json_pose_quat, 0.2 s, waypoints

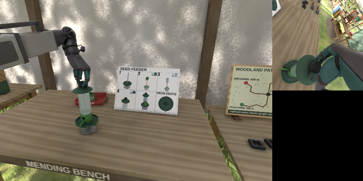R 486 -369 270, -2 17 -99, -73 -67 -10, 29, tips 15 22 122, 25 66 123, 6 66 122, -7 28 64, -17 31 57. Base. Camera -261 -473 507, 91 -20 -36, -21 -98 -1
{"arm": {"position": [0.486, -0.369, 0.270], "rotation": [0.075, -0.914, 0.397, 0.041], "gripper": 0.029, "thumb": [0.015, 0.022, 0.122], "index": [0.025, 0.066, 0.123], "middle": [0.006, 0.066, 0.122], "ring": [-0.007, 0.028, 0.064], "little": [-0.017, 0.031, 0.057]}, "base": [0.000, 0.000, 0.000]}

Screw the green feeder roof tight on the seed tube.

{"arm": {"rotation": [0.071, -0.945, 0.315, 0.050], "gripper": 0.030, "thumb": [0.016, 0.021, 0.122], "index": [0.024, 0.067, 0.123], "middle": [0.006, 0.067, 0.122], "ring": [-0.008, 0.028, 0.064], "little": [-0.016, 0.031, 0.057]}}
